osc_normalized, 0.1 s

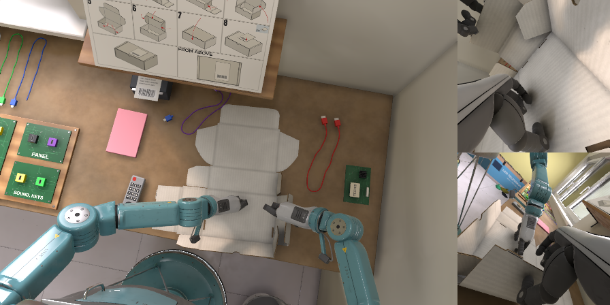R 397 -338 123, 9 18 -98, 24 95 19, 28, tips 16 17 107, 16 77 107, 6 44 75. L 418 -182 -2, 21 6 -98, -28 96 0, 24, tips 14 -19 106, 17 -73 105, 6 -44 72. Base. Camera 292 -204 1286, 22 3 -98, 14 -99 0

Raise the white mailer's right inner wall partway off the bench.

[-0.008, 0.098, 0.009, -0.029, 0.025, 0.026, 0.43, 0.000, 0.000, 0.000, 0.000, 0.000, 0.000, 0.000, 0.000, 0.000, 0.000, 0.000, 0.000, 0.000, 0.000, 0.000, 0.43, 0.000, 0.000, 0.000, 0.000, 0.000, 0.000, 0.000, 0.000, 0.000, 0.000, 0.000, 0.000]
